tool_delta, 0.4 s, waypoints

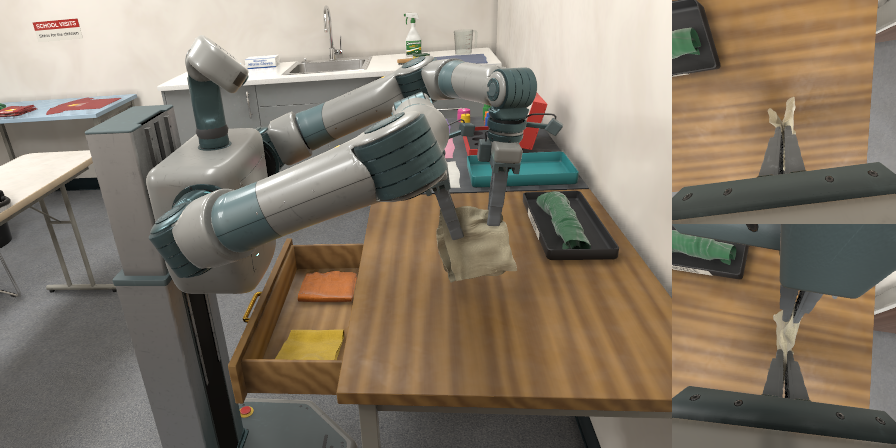R 201 514 1025, 30 95 -4, -13 0 -99, 4. L 274 485 1014, -9 100 1, -14 0 -99, 4. Base. Camera 1497, -4 42 91, 100 9 0

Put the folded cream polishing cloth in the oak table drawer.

R497499497500501500497 L495499496500501500498 B414521499
